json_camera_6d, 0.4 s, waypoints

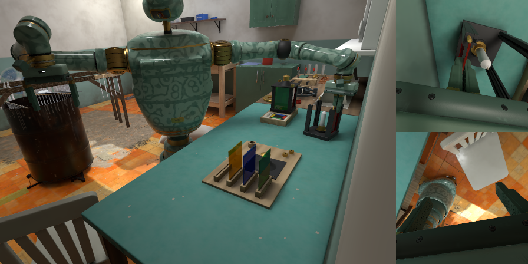R -453 -88 713, 6 91 41, -98 12 -14, 110. L 609 -99 977, 6 91 40, -65 -27 71, 2. Base. Camera 477, -6 -91 -41
{"right": {"position": [-0.453, -0.088, 0.713], "rotation": [0.174, 0.393, -0.903, -0.983, 0.123, -0.136], "gripper": 0.110}, "left": {"position": [0.609, -0.099, 0.977], "rotation": [-0.760, 0.301, -0.575, -0.647, -0.275, 0.711], "gripper": 0.002}, "base": [0.000, 0.000, 0.000]}

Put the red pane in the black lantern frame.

{"right": {"position": [-0.453, -0.088, 0.713], "rotation": [0.174, 0.393, -0.903, -0.983, 0.123, -0.136], "gripper": 0.110}, "left": {"position": [0.610, -0.095, 0.979], "rotation": [-0.759, 0.301, -0.578, -0.649, -0.275, 0.709], "gripper": 0.000}, "base": [0.000, 0.000, 0.000]}
